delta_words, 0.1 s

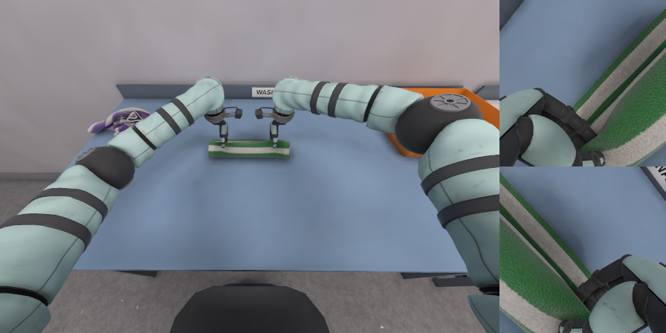R 89 433 434, 1 91 -41, -1 41 91, 18, tips 13 24 105, 18 55 106, 3 54 105. L -94 434 434, 0 91 -42, 1 -42 -91, 12, tips 13 -27 104, 17 -50 105, 3 -52 105. Base. Head 0 40. Camera 1279, 0 80 60, 100 0 0

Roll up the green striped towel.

R down 6 away 9 tipnear 3 close 3t500502500i500498499m500499499 L down 5 away 9 tipnear 2 close 1t500499500i500500500m500499500
